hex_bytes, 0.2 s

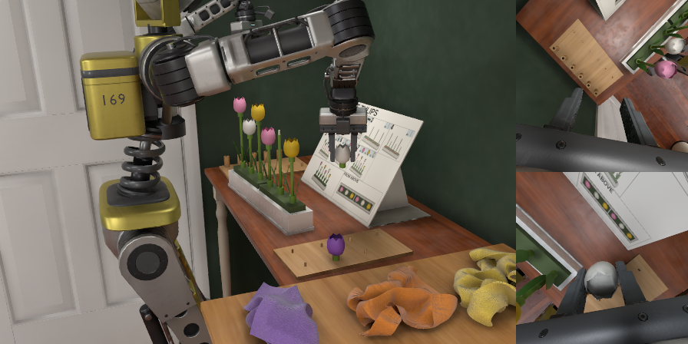R 197 356 1210, 3 99 17, 99 0 -15, 38. L -30 154 1675, 7 100 -5, -60 0 -80, 52. Base. Camera 546, -1 31 95, 100 4 0

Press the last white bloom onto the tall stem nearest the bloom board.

8CA63E6D87FE8037E8BE0800800800800800800861800800800
